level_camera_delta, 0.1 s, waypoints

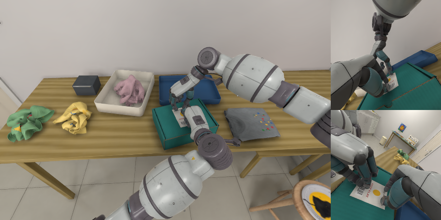R 71 532 542, 1 100 1, -98 1 -20, 7, tips 21 38 154, 23 78 156, 9 54 93. L 99 534 458, -18 81 56, 26 58 -77, 0, tips 22 -49 152, 24 -71 155, 9 -54 93. Base. Head -5 46. Camera 1435, 0 72 70, 100 0 0

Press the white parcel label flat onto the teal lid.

R503500477499501502502t500500500i500501500m500500500 L499510501499500501520t496528505i500500500m500500500 B500500500 E501500
